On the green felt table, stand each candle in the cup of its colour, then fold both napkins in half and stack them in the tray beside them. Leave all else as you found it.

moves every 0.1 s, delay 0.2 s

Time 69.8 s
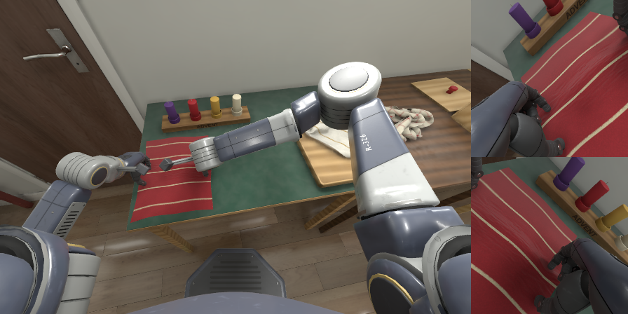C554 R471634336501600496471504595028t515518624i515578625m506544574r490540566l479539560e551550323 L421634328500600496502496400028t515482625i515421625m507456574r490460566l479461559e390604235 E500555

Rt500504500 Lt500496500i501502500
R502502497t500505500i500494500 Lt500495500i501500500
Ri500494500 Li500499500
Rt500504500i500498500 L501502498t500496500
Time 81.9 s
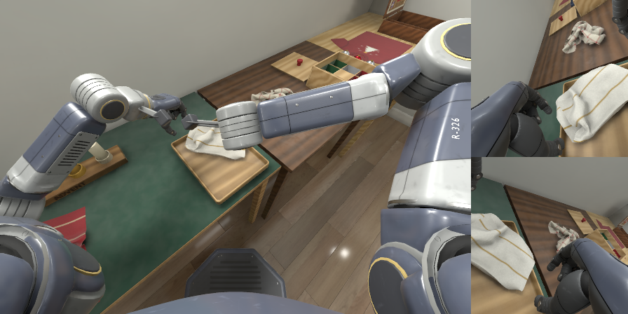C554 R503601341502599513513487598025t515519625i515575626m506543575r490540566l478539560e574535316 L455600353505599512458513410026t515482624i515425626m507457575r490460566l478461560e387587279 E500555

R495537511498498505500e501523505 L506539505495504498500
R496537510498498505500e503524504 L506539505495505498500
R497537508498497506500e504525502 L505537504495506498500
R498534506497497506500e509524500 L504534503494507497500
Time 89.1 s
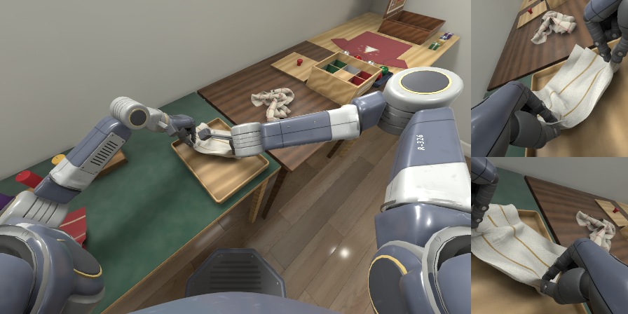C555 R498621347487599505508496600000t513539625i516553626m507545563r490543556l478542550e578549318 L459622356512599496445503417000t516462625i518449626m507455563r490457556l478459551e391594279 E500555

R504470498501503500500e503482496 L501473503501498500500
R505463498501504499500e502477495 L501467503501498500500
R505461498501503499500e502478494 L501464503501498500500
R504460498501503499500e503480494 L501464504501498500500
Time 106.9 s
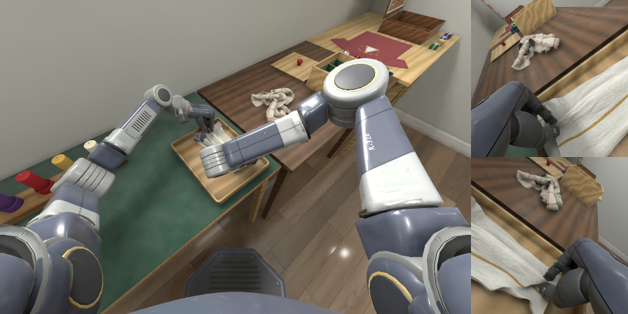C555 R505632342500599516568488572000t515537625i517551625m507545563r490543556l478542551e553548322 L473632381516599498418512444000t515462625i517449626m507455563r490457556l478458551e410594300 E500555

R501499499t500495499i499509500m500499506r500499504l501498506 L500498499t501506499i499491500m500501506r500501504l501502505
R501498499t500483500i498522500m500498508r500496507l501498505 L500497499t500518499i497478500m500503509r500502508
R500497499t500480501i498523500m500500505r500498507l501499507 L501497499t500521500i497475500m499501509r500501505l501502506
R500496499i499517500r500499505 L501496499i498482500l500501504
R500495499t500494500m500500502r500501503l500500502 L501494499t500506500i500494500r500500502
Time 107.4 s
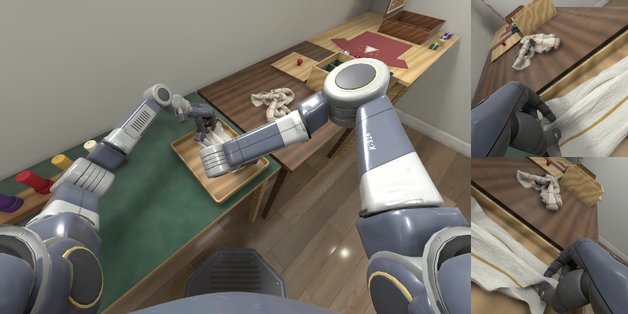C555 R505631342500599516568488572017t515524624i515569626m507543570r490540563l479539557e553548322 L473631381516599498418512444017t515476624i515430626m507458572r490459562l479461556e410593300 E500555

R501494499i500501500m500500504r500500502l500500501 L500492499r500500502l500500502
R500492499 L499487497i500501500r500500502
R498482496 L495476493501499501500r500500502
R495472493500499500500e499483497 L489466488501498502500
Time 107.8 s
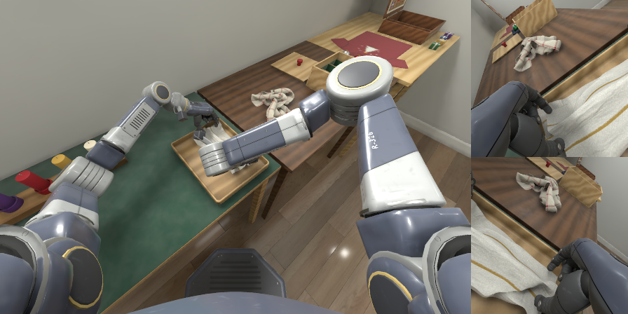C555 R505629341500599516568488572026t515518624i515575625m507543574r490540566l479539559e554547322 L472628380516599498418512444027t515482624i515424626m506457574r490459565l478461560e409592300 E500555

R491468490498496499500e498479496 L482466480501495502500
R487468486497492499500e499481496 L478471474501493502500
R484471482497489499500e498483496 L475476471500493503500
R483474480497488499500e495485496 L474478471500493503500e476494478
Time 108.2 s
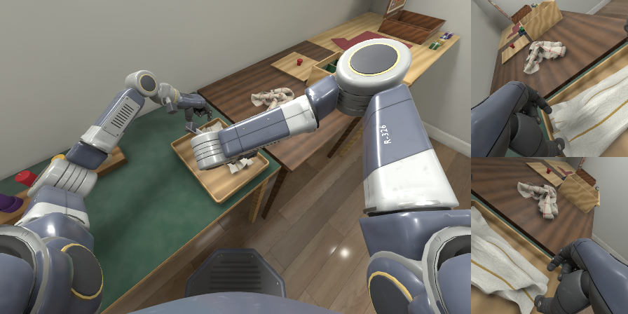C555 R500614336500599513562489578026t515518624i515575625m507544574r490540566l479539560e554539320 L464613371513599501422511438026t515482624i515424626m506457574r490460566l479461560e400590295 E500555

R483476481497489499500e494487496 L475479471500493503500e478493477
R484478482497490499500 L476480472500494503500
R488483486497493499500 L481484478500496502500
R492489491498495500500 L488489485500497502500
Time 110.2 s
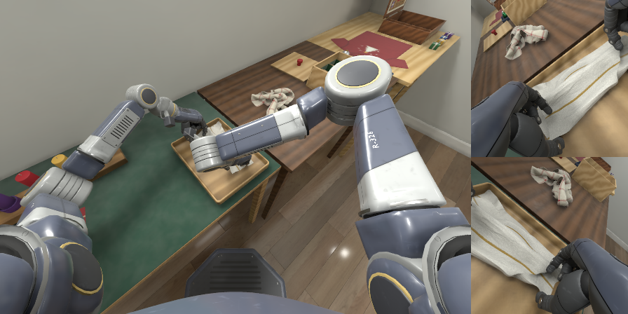C555 R497630337493599507568500574020t515523624i515571625m507543575r490540567l479539560e552548322 L462630368506599491417500445025t515481624i515425626m506457574r490459566l479461560e401592293 E500555

R501508499 L500508499
R500506499 L501505500
R500503499 L501502499
L501501499
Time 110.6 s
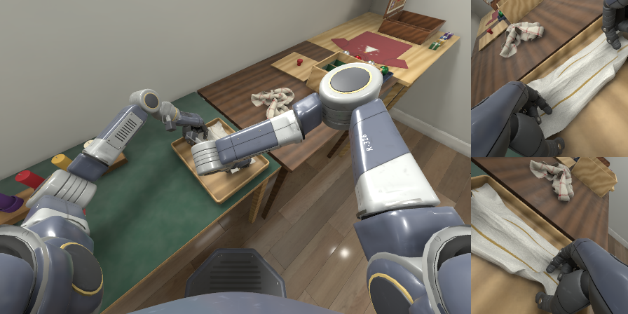C555 R497633337493599508568499574020t515522624i515571625m507543575r490540566l478539560e551550322 L462633368506599491417500445025t515481624i515426626m506457574r490460566l479461560e402594292 E500555

Ri500500501
hold
Rt500504500i500498500 Lt500496500i500504500
Ri500495500 Lt500495500i500505500
Rt500504500 Li500505500
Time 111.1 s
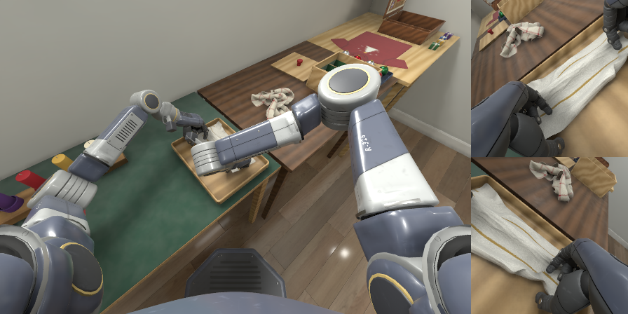C554 R497633338493599508568499574019t515523624i515571625m507543575r490540566l478539560e551551323 L462633368506599492417501445024t515480624i515426626m506457574r490460566l479461560e402595293 E500555

R500502499499500501500t500504500 Lt500496500i500506500
Ri500494500 Lt500496500i500506500
Rt499503500 Lt500496500i500506500
Rt500503500i501494500 Lt500496500i500507500
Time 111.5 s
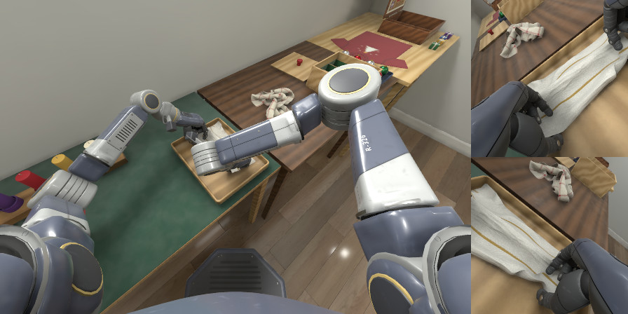C554 R497633338493599508568499574012t515528624i515568626m507543575r490540566l478539560e551551322 L462633368506599492417501445016t515475624i515431626m506457574r490460566l479461560e402595293 E500555

Rt500503500i501493499 Lt500496500i500507500
Rt500503500i501493499 Lt499496500i500508499
Rt500503500i500494500 Lt500496500i501508499
Rt500504500 Lt500496500i501508500
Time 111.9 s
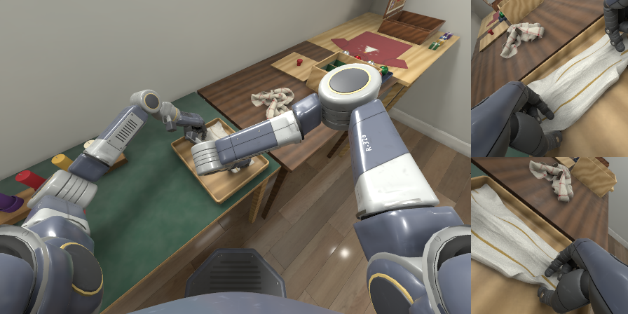C554 R497633338493599508568499574006t515531624i516562625m507543575r490540566l478539560e551551322 L462633368506599492417501445008t515470624i515437626m506457574r490460566l479461560e402595293 E500555

R500502498t500504500i500501500 Lt500495500i501506500
Rt500504500 Lt500495500i501508499
Rt500504500 Lt500495500i501508499
Rt500504500 Lt500494500i501507499
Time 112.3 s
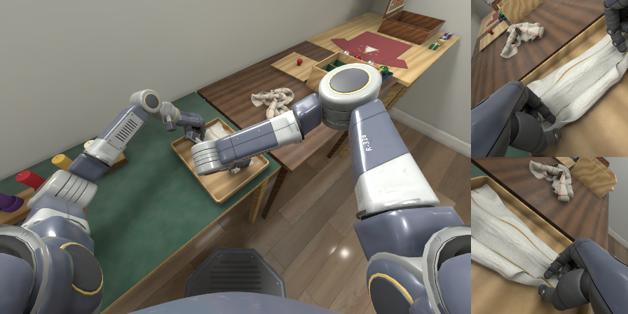C554 R497633338493599508568499574001t515536624i516561625m507544575r490540566l478539560e551550322 L462633368506599492417501445000t515466625i516444626m506457574r490460566l479461560e402595293 E500555

Rt500505500 Lt500493499i501507498
Rt500505500 Lt499492499i500503499
Rt500505500 Lt500489497i501510497m500500499r500500499l500500499
Rt500507499 Lt501481493i503517493m501500497r500500497l501500497
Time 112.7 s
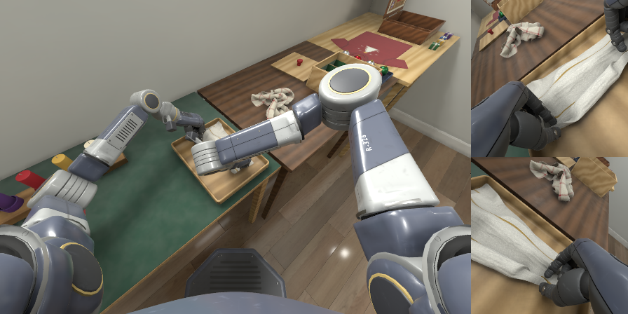C554 R497633338493599508568499574000t515540625i516561625m507544575r490540566l478539560e551551323 L462633368506599491417500445000t515464626i516447626m506457574r490460566l479461560e402594293 E500555

Lt502475490i505524490
Rt500506499 Li504522490m500500497r500500497l501499497
Rt500503499i501496499l500500499 Lm500500497r500500497l501500497
Rt501510496i502488497m500500497r500501498l500500498 Lm500500497
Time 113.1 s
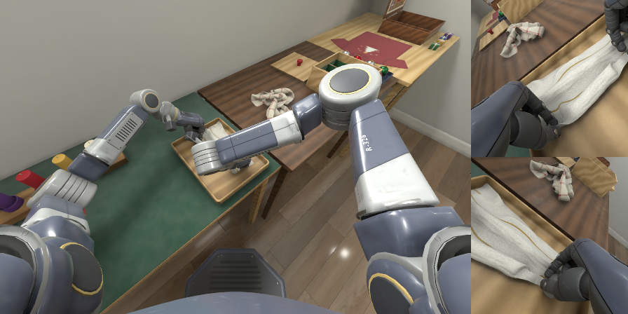C554 R497633338493599508568499574000t516544625i516562625m507544575r490540566l478539560e551551323 L462632368506599491417500445000t516464625i517450625m506457570r490460562l479460556e402594293 E500555

Rt502517492i503482493r500500497l501500497 Lm500500497r500500497l500500498
Rt502518491i503482493m500500497r500500497 Lm500500497l500500498
Rm500500497r500500497l501501497 Lm500500497r500499497l500500498
Rm500500497r500500497 Lm500500497l500499498
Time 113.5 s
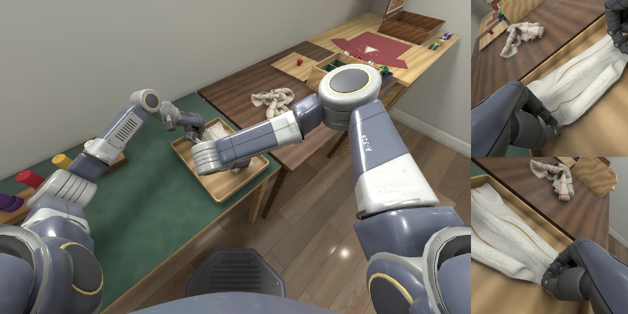C554 R497633338493599507568499574000t516547623i517556624m507544571r490540563l479539557e551551323 L462632368506599491417500445000t516464625i517450625m506456567r490460559l479461554e402594293 E500555

Rt502516493m500500497r500500497l500500498
Rm500500497r500500497l500500498 Lm500499498r499499498l500499499
Rm500500497l500500498 Ll500499499
Rm500500497r500501497l500501498 Lr499499499
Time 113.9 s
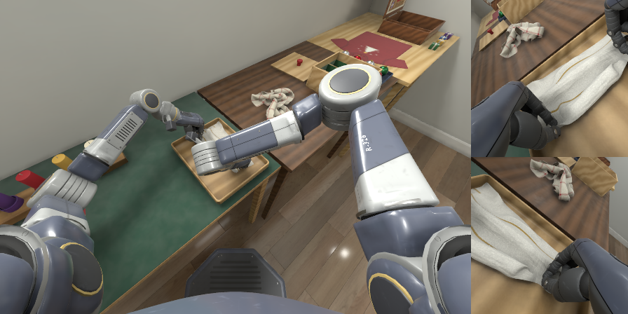C554 R497633338493599507568500574000t515547623i518556624m507544567r490540559l479540554e551551323 L462632368506599491417500445000t516464625i517450625m506456564r490458557l479459552e402594293 E500555

Rm500500497l500501498 Lm500499499r500498499l500499499
Rm500500497l500501498
Rm500501498r499501499
Rl500501499
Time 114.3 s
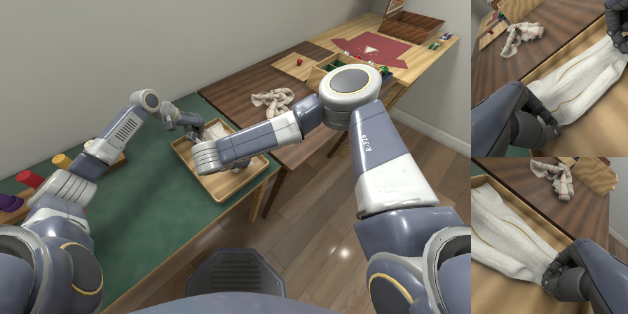C554 R497633338493599507568500574000t515547623i518556624m507544564r490541557l478541552e551551323 L462632368506599491417500445000t516464625i517450625m506455563r490457556l478458551e402594293 E500555

Rm500501499r500501499
Rr500502499
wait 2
R501495500 L501496499
R500489500 L501489499
R500486500t502516493e500490499 L501485499e497492503
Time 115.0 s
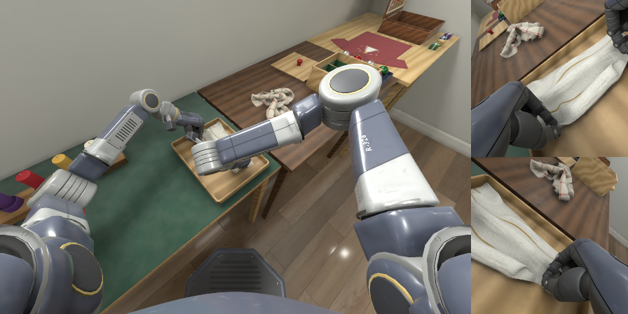C555 R497631338493599507568500574000t515547623i518556624m507545563r490543556l478542551e552550322 L462631368506599491417500445000t516464625i517450625m506455563r490457556l478458551e402594293 E500555

R501487498 L501486498e497492503
R501491498 L500491498e498495502
Rt500500501i499499501m500499512r500497510l501497509
hold
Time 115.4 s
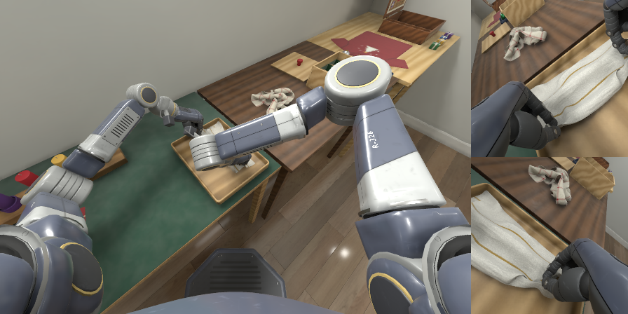C555 R497627337493599507568500574000t515547623i518556624m507545563r490543556l478542551e552547322 L462627368506599491417500445000t516464625i517450625m506455563r490457556l478458551e400591294 E500555

Ri499498501 L501500499
Rt500493501i499503500l500500502 L501499499
R500499498t500480500i499511500r500500501
R499499498i499513499
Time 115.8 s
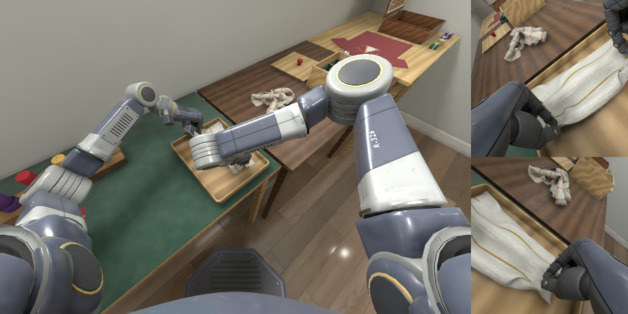C555 R497627337493599507568500574000t515544625i516558626m507544574r490540566l479539560e552547322 L462627368506599491417500445000t516464625i517450625m506455563r490457556l478458551e400591293 E500555

Rt500485499
R498500499
R497500498
R497499498
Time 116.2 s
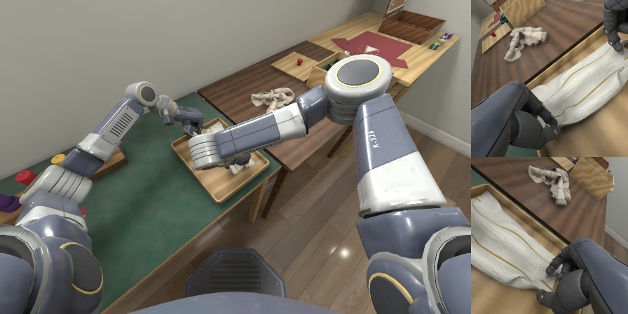C555 R496627337493599507568500574018t515524624i515570625m507544574r490540566l479539560e552547322 L462627368506599491417500445000t516464625i517450625m506455563r490457556l478458551e400591294 E500555

R498499498
R498499498
hold
R500501499
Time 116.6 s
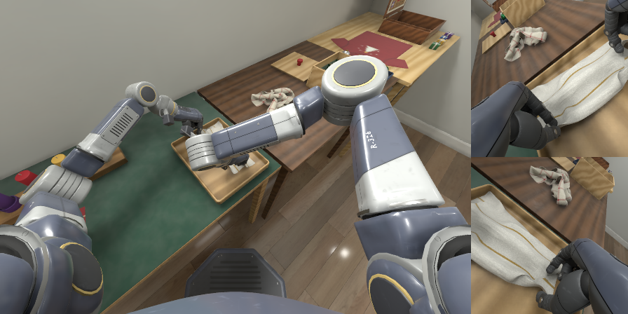C555 R494627337493599507568500574018t515524624i515570625m507544574r490540566l479539560e550547322 L462627368506599491417500445000t516464625i517450625m506455563r490457556l478458551e400591294 E500555

R500506499
R500510499
R501511499
R501510499
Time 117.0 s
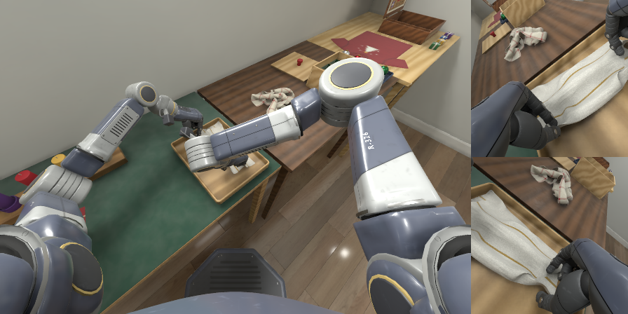C555 R494629337493599507568500574019t515524624i515570625m507544574r490540566l479539560e550549322 L462627368506599491417500445000t516464625i517450625m506455563r490457556l478458551e400591294 E500555

R501507499
R501505499
hold
hold
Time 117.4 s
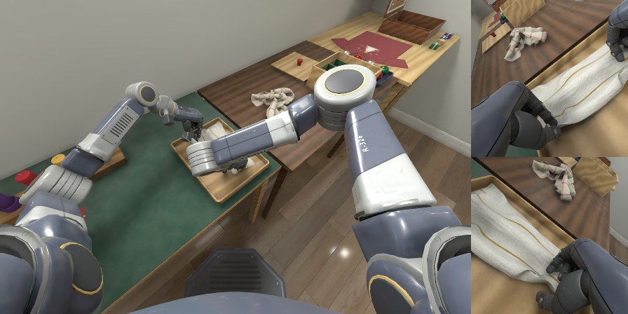C555 R494633337493599507568500574018t515524624i515570625m507544574r490540566l479539560e549551322 L462627368506599491417500445000t516464625i517450625m506455563r490457556l478458551e400591294 E500555

Rt500501500
Rt500505500i500497500
hold
Rt500504500
Rt500504500i500496500
hold
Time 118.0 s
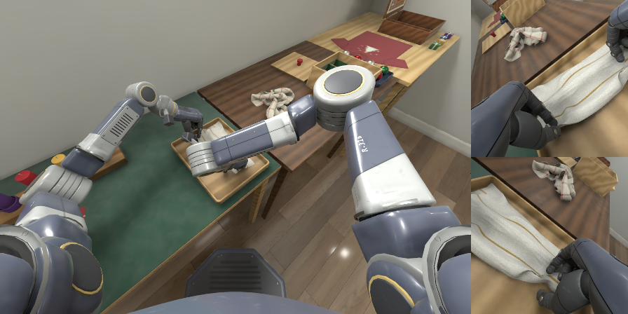C555 R494633337493599508568499574013t515528624i515569625m507544574r490540566l479539560e549551322 L462627368506599491417500445000t516464625i517450625m506455563r490457556l478458551e400591294 E500555

Rt500503500i500496500
Rt500503500i500496500
Rt500503500i500496500
Rt500503500i500496500
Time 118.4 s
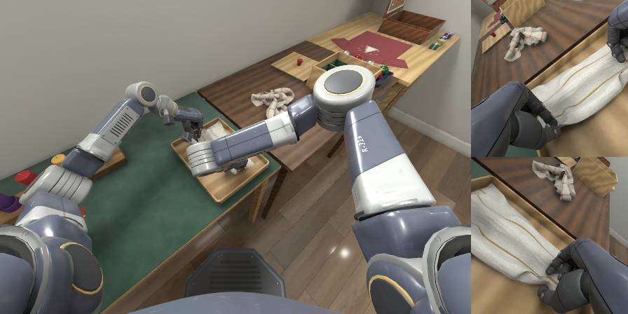C555 R494633337493599508568499574009t515532624i515566625m507544574r490540566l479539560e549551322 L462627368506599491417500445000t516464625i517450625m506455563r490457556l478458551e400591294 E500555

Rt500503500i501495500
Rt500503500i501495500
Rt500503500i501495500
Rt500504500i501495500
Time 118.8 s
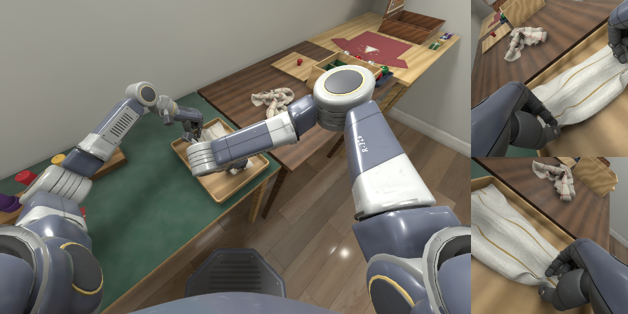C555 R494632337493599508568499574003t515535624i515562625m507544574r490540566l479539560e549551322 L462627368506599491417500445000t516464625i517450625m506455563r490457556l478458551e400591294 E500555

Rt500504500i501495500
Rt500504500i501494500
R500502498t500504500i500494500
Rt500505500i501493499
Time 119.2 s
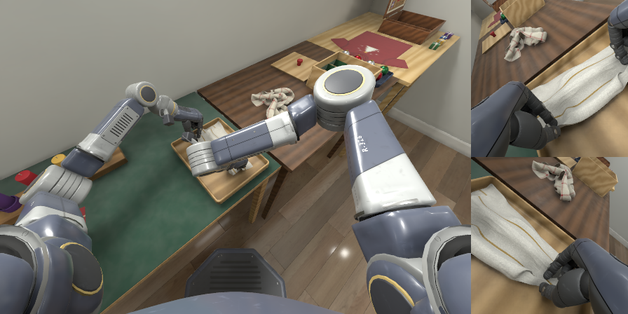C555 R494632337493599508568499574000t515539625i516558626m507544574r490540566l479539560e549551322 L462627368506599491417500445000t516464625i517450625m506455563r490457556l478458551e400591294 E500555

Rt500506500i500498499
hold
Rt500506499i501494498
Rt501509496i502485496m500499498r500500499l500500499
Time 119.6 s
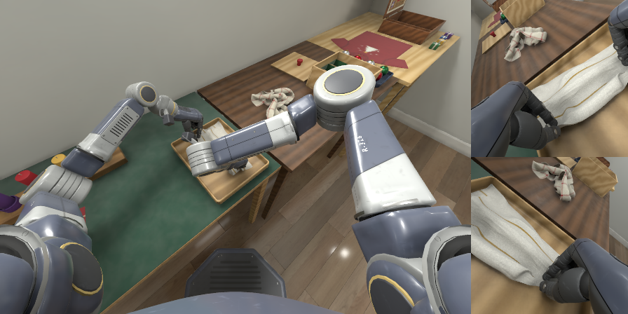C555 R494632337493599508568499574000t515542626i516558627m507544574r490540566l479539560e549551322 L462627368506599491417500445000t516464625i517450625m506455563r490457556l478458551e400591294 E500555

Rt502518492i504477492m500500497r500500497l501500497
Rt502522490i505473489m500500497
Rt502520492m500500497r500500497l501501497
Rm500500497r500500497l501500497
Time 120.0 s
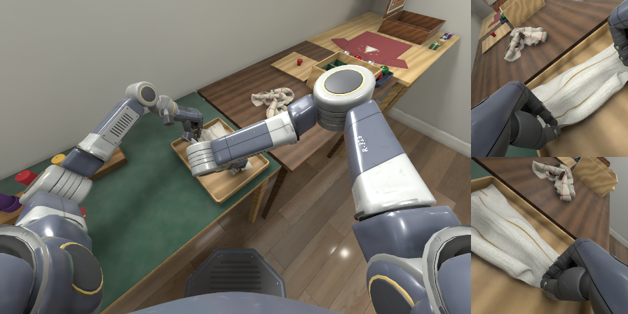C555 R494632337493599508568499574000t515545624i516553626m507544572r490540564l479539557e549551322 L462627368506599491417500445000t516464625i517450625m506455563r490457556l478458551e400591294 E500555

Rm500500497l500500498
Rm500500497r500500497l500500498
Rm500500497l500500498
Rm500500497r500501497l500501498
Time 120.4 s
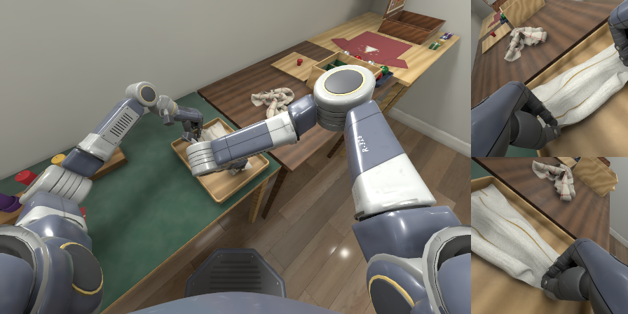C555 R494632337493599508568499574000t515545624i516554626m507544569r490540561l479539555e549551322 L462627368506599491417500445000t516464625i517450625m506455563r490457556l478458551e400591294 E500555

Rm500500497l500501498
Rm500500497r500501498
Rm500501498r500501498l500501499
Rm500501498l500501499
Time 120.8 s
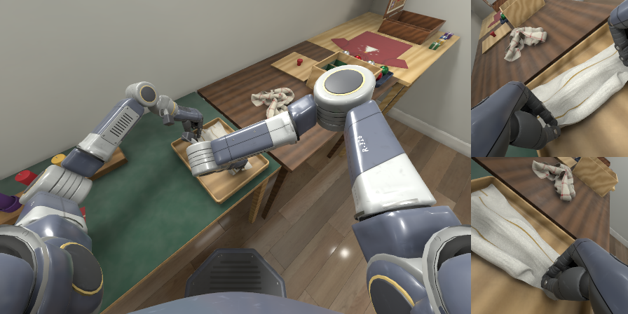C555 R494632337493599508568499574000t515546624i516554626m507544564r490541557l478541552e549551322 L462627368506599491417500445000t516464625i517450625m506455563r490457556l478458551e400591294 E500555

Rr499501499
Rr499502499
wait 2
R501497499e501496500
R501490499e500490499
